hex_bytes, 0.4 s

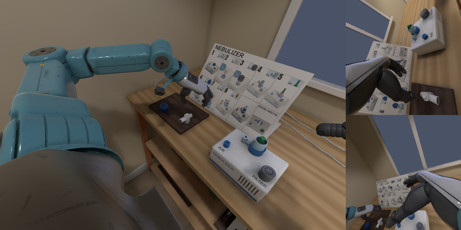R 239 132 152, -47 42 77, 84 -4 53, 96, tips 15 -12 123, 21 106 124, 4 106 125. L 81 343 453, 5 95 31, -100 2 10, 58, tips 15 -11 125, 23 -83 126, 6 -84 125. Base. Head 53 42. Camera 495, 0 67 74, 100 0 0

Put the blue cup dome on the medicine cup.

8008008008008008000008008008008008008008008008005C2B9BA5974B6FD6A9656800800800800800800800800800800800800800800
